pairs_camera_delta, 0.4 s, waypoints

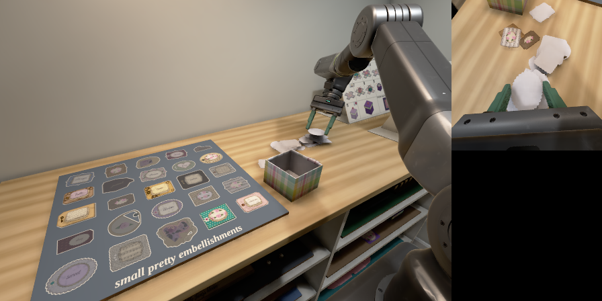R 353 -83 835, -38 92 6, -79 -36 50, 60. Base. Camera 403, -1 -87 -49

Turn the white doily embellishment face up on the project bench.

position x=-20 y=-24 z=-15 rotation rx=+6.7 ry=+3.7 rz=-4.6 grip=-2
